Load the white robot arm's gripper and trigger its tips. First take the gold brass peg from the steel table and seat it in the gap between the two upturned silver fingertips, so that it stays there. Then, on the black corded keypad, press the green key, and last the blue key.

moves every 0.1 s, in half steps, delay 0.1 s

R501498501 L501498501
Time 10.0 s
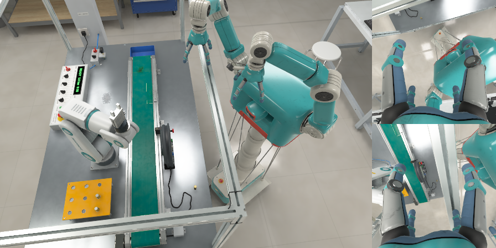C557 R509695469500600500561500421126t500427623i572500623m500572623r428500623e532678527 L557695416500600500439500580126t500573623i573500623m500427623r427500623e621674402

L506498497
L512498492
L522496483e520496471
L534498475e529496455
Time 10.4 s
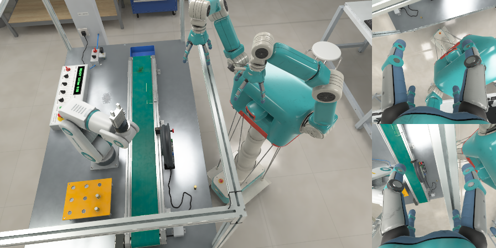C557 R509695469500600500561500421126t500427623i572500623m500572623r428500623e532678527 L559696415500600499439500580126t500573623i573500623m500427623r427500623e622673401

L541498468e535496449
L543496467e538496455
L534496475
L523498484
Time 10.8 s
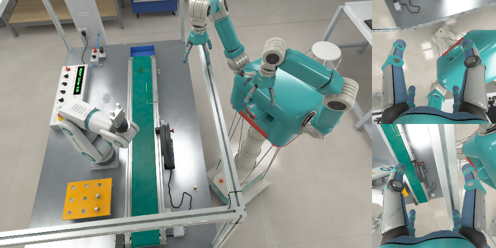C557 R509695469500600500561500421126t500427623i572500623m500572623r428500623e532678527 L567695408500600500439500579126t500573623i573500623m500427623r427500623e629673391

L513498494
hold
L501498499
hold
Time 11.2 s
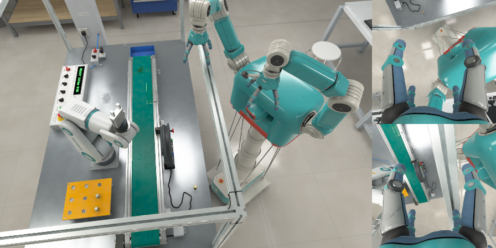C557 R509695469500600500561500421126t500427623i572500623m500572623r428500623e532678527 L569696407500600500439500580126t500573623i573500623m500427623r427500623e633672389

hold
hold
L501496501
L503494503
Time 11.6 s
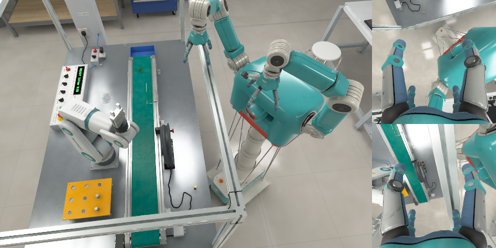C557 R509695469500600500561500421126t500427623i572500623m500572623r428500623e532678527 L570695406500600500439500580126t500573623i573500623m500427623r427500623e633672389

hold
hold
hold
R501496499
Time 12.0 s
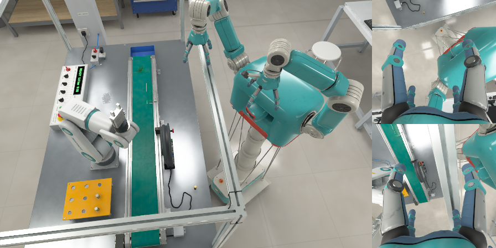C557 R509695469500600500561500421126t500427623i572500623m500572623r428500623e532678527 L570695407500600500439500580126t500573623i573500623m500427623r427500623e633672389

R506494495500498503500
R515490487497492506500
R524486479495488510500e502498496
R534480472494484514500e502498493
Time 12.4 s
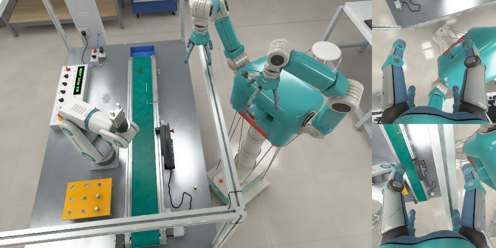C557 R511694467497600498564500423126t500427623i572500623m500572623r428500623e533677526 L570695407500600500439500580126t500573623i573500623m500427623r427500623e633672389

R543476464491480517500e506496492
R553472457488476519500e509494489
R563468457486472521500e509494489
R573466456483470523500e509494486
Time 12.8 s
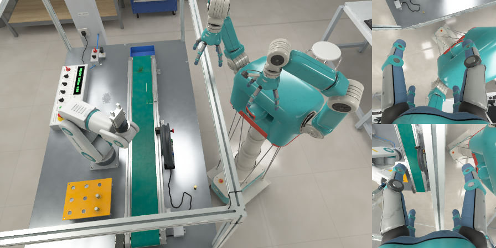C557 R521689458485598489575504434126t500427623i572500623m500572623r428500623e534676524 L570695407500600500439500580126t500573623i573500623m500427623r427500623e633672389

R583464458482468525500e509494486
R591460461479464524500e512494486
R598460465478462523500e512494486
R602460473476462521500e511494488
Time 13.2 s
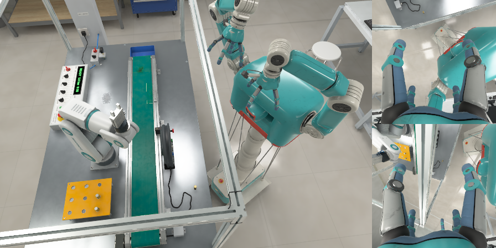C557 R539681449473591470588511455126t500427623i572500623m500572623r428500623e536675521 L570695407500600500439500580126t500573623i573500623m500427623r427500623e633672389

R604460481476462519500e508494488
R602462491475462517500e508496488
R599464499475464514500e508498490
R595466506477466513500e508498490
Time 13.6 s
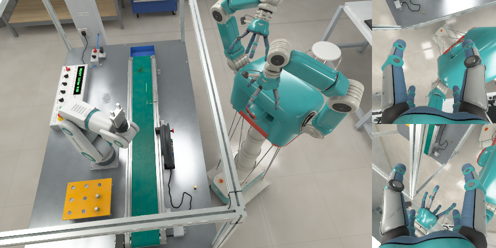C557 R561673445472579446596519479126t500427623i572500623m500572623r428500623e539674518 L570695407500600500439500580126t500573623i573500623m500427623r427500623e633672389

R586468511478470509500e505496493
R574472514481472506500e503498494
R562478514484476506500e503500494
R549482515488482505500e502500496
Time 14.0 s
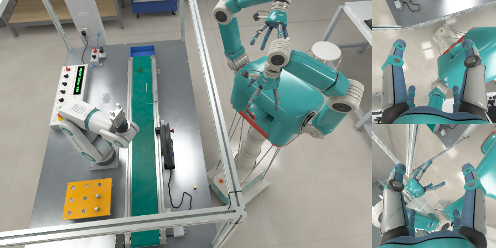C557 R581666447482567428597524499126t500427623i572500623m500572623r428500623e541673516 L570695407500600500439500580126t500573623i573500623m500427623r427500623e633672389

R533486513491488502500e500500497 L500498500
R519492507493492501500
R508496503
hold
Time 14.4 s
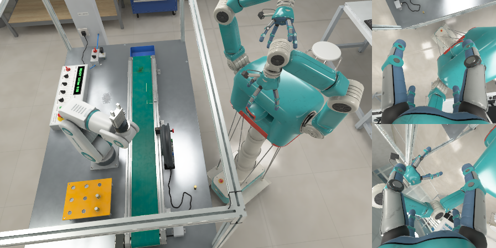C557 R586664449486563423597525504126t500427623i572500623m500572623r428500623e541673516 L570695407500600500439500580126t500573623i573500623m500427623r427500623e633672389

hold
hold
hold
hold
